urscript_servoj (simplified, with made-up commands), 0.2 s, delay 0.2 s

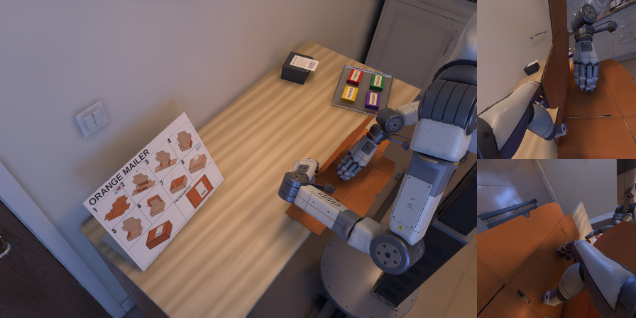R joints -10 25 -50 104 30 -40 -65, 257 3 16, 36 7 -93, -14 99 2, 90, tips 13 -6 124, 19 101 124, 4 98 126, -12 99 122, -27 98 106. L joints -16 27 -5 98 82 -68 -72, 320 174 73, -10 -36 -93, -40 87 -29, 47, tips 15 -16 124, 21 -78 125, 4 -78 125, -12 -78 122, -27 -80 109. Torso joints 936. Base. Camera 54 896 1103, 40 -48 -78, -77 -64 0
right: servoj([-0.1749, 0.4329, -0.8731, 1.8148, 0.5161, -0.6944, -1.1296])
right: rq_move(15)
right: set_thumb([0.013, -0.006, 0.124])
right: set_index([0.019, 0.101, 0.124])
right: set_middle([0.004, 0.098, 0.126])
right: set_ring([-0.012, 0.099, 0.122])
right: set_little([-0.027, 0.098, 0.106])
left: servoj([-0.2770, 0.4711, -0.0928, 1.7065, 1.4298, -1.1820, -1.2564])
left: rq_move(129)
left: set_thumb([0.015, -0.016, 0.124])
left: set_index([0.021, -0.078, 0.125])
left: set_middle([0.004, -0.078, 0.125])
left: set_ring([-0.012, -0.078, 0.122])
left: set_little([-0.027, -0.080, 0.109])
set_torso([0.936])
set_base([0.000, 0.000, 0.0000])

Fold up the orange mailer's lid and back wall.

right: servoj([-0.1747, 0.4109, -0.8675, 1.7792, 0.4777, -0.7030, -1.1219])
right: rq_move(25)
right: set_thumb([0.015, -0.004, 0.124])
right: set_index([0.021, 0.098, 0.125])
right: set_middle([0.004, 0.097, 0.125])
right: set_little([-0.027, 0.099, 0.105])
left: servoj([-0.2635, 0.4352, 0.0137, 1.5125, 1.5748, -1.1379, -1.5576])
left: rq_move(131)
left: set_thumb([0.015, -0.015, 0.124])
left: set_index([0.021, -0.077, 0.125])
set_torso([0.935])
set_base([0.000, 0.000, 0.0002])
